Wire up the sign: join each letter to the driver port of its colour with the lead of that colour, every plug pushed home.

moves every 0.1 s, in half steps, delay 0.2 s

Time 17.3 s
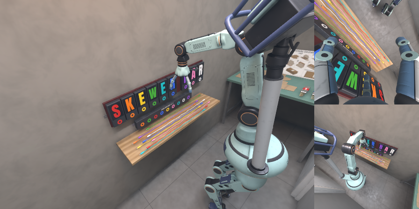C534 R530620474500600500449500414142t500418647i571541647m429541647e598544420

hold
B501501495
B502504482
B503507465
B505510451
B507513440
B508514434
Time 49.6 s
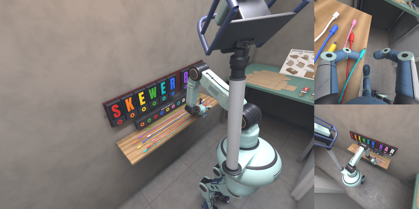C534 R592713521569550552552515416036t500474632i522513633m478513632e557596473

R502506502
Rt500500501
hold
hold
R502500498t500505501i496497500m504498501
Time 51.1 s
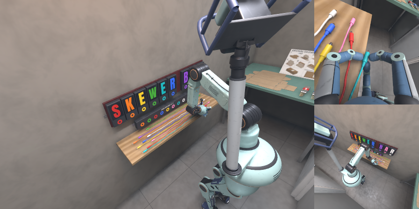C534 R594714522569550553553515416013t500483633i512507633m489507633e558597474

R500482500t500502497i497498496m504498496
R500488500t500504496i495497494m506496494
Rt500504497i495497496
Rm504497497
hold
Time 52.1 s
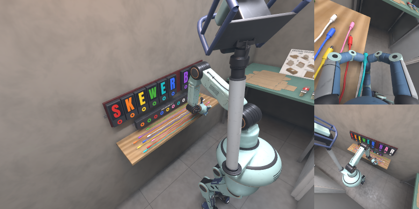C534 R595710521569550553553515416007t500485632i508505632m492505632e559593472

R495410517512500490500
R495402519514500488500
R495400519516500489500
R494398521516502489500
R494400521516504489500
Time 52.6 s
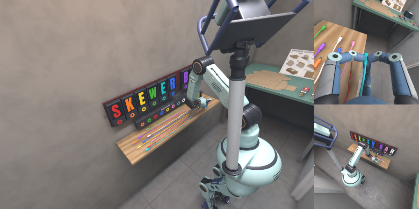C534 R594690525572540557554518418006t500486632i508505632m492506632e562582466

R494400521518504489500
R494398523520506491500
R494400521520508491500
R494398521520510491500
R492400521519510493500t500521483i475485472m525484472
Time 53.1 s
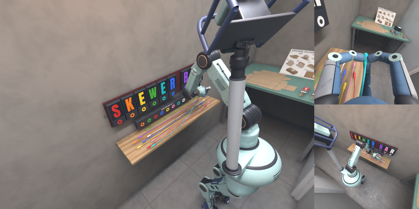C534 R592661531577524559553527420006t500486632i508505632m492506632e566570458

R492398523519510495500
R494398521517508497500
R497396516512504498500
R498396510
R499396506502496500500
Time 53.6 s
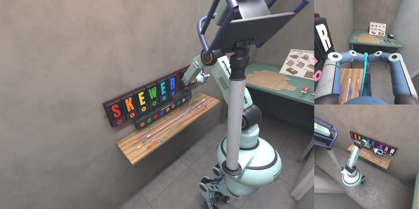C534 R591636536583511555548537420006t500486632i508505632m492506632e570563451

R499396504500494500500
R499394504500492500500
R499394504500490500500
R500394502500490498500
R500396502500492498500
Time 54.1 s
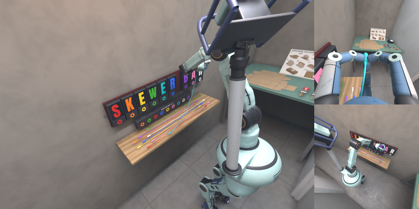C534 R590607539582509557550540423006t500486632i508505632m492506632e578553439

R499398504501492496500
R499398504503492496500
R499400504503492496500
R499408504503492494500
R500422502503494494500
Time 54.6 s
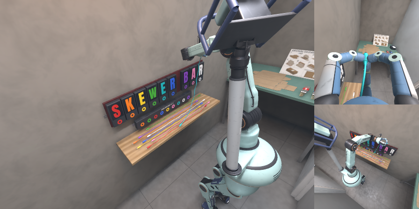C534 R590574540576507564557539428006t500486632i508505632m492506632e586547427

R500440502501496496500
R500452502501496496500
R500460502503496496500
R500462502
R500462502502498498500
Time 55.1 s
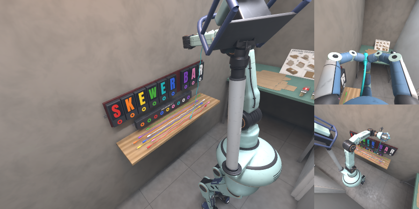C534 R590556541574504568562538431006t500486632i508505632m492506632e589545423

R500462502503498496500
R500460500503498496500
R500462500501498496500
R500466500501498496500
R500474502
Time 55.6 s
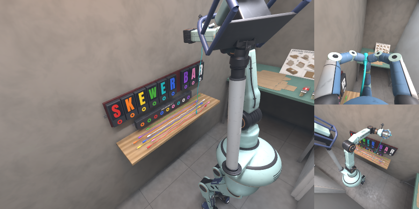C534 R590544541572501569564537433006t500486632i508505632m492506632e589545422

R500484502502498500500
hold
hold
hold
hold
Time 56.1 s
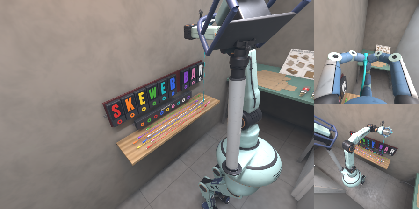C534 R590538541571499571566537434006t500486632i508505632m492506632e589545422

hold
hold
R500498490498500500500
R498498477496500499500
R496498461494502499500
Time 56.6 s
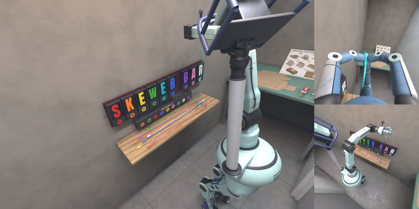C534 R590538541571499571566537434006t500486632i508505632m492506632e589545422

R494498448492502499500
R494496440492502499500
R494496438492502501500
R494498438492500501500
R494498436492500501500
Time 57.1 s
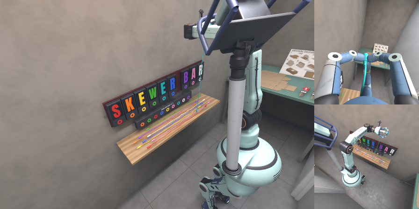C534 R588537530571502570566532432006t500486632i508505632m492506632e593543415

R494496436492500501500
R494496436491498503500
R494496438491496503500
R494496438491494503500
R494496436491492503500
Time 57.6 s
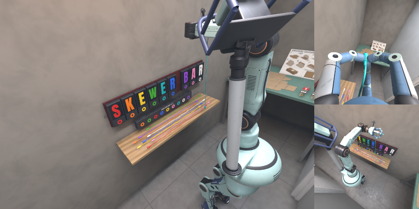C534 R586537512571508570566528431006t500486632i508505632m492506632e602542405

R496496437491492503500
R496498439491490505500
R495502442491488505500
R491520458492488497500
R486542477496492487500
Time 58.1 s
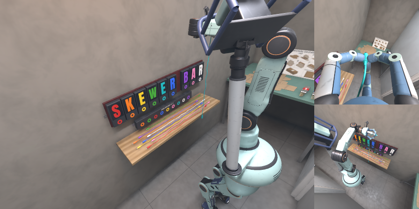C534 R585536496565514575571524434006t500486632i508505632m492506632e615542398

R480568501498496475500
R475592518499498467500
R473600526500496465500
R473602526500494465500
R475602526497492467500
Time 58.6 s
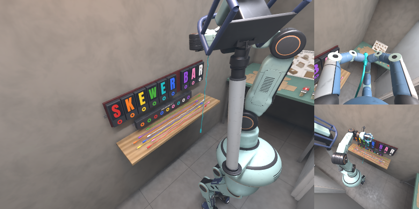C534 R580550491561507579579509439006t500486632i508505632m492506632e619543399

R475604526495490469500
R475604526495488471500
R475602526494488473500
R475602526492488474500
R473604528490486476500
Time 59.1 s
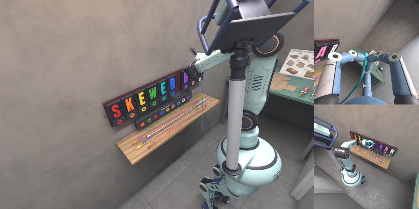C534 R573578498553490584582483446006t500486632i508505632m492506632e605542406

R475602526489484482500
R478600525489484484500
R475602526486484486500
R475602528486486489500
R475604526487486494500
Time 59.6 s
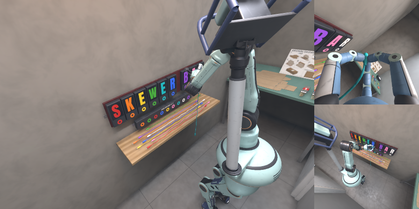C534 R566607505539487591583461459006t500486632i508505632m492506632e585545419

R475600526487486496500
R475598526486486498500
R475602526486486500500
R475600526486486502500
R473602526485486504500
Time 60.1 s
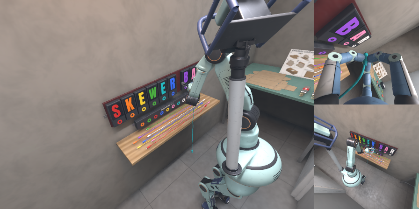C534 R559635513526496596584452475006t500486632i508505632m492506632e567556435

R475598526487488506500
R478588525489490506500
R483568517491494507500
R490540511495496505500
R495520505
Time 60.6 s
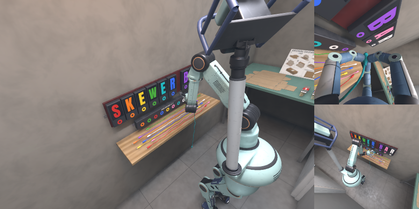C534 R552663520515508598588453490006t500486632i508505632m492506632e555571449

hold
R500500500498500500500
hold
hold
hold
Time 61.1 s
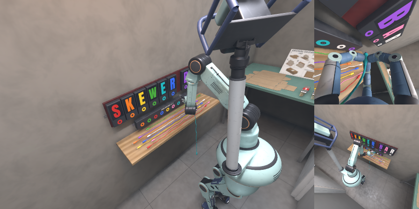C534 R550668522513511599589454493006t500486632i508505632m492506632e553575452

hold
hold
R500504500498494498500
R498512500499488496500t500524480i472483466m528482466
R494520501497480491500t500525478i471483464m529482464
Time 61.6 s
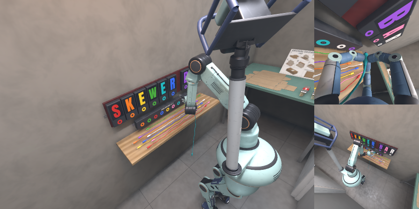C534 R550668522514511598589454493006t500486632i508505632m492506632e553575452

R491530503498474488500
R493536505498468488500
R491540505496466489500i471482463m529482463
R489542502495466491500
R489542502497466495500
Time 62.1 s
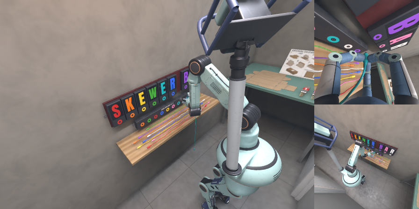C534 R548675522495513599584447511006t500487632i508505633m492506632e554579458

R489542504496464499500
R489544506498466502500
R489544506499466506500
R489542506499466508500
R488542508501468508500
